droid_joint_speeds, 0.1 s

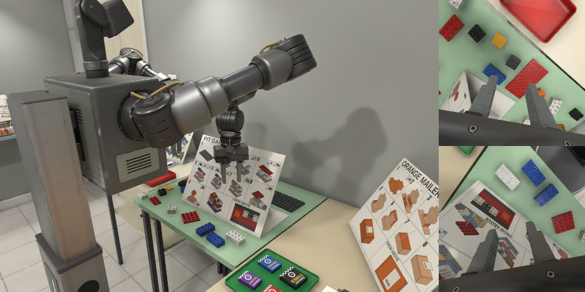R joints 111 23 -120 135 -61 0 141, 379 -181 203, 0 0 -100, -82 57 0, 41. L joints 109 33 -126 118 -60 3 107, 463 249 181, 0 0 -100, 90 44 0, 41. Torso joints 780. Base. Camera -299 -843 652, 65 69 -33, 72 -70 -4

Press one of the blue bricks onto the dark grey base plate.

[-0.66, -0.20, -0.26, 0.16, -0.01, -0.88, -0.51, 0.63, -0.68, 0.08, -0.08, 0.00, 0.16, -0.71, -0.96, 0.63, 0.019, 0.000, 0.000, 0.00]
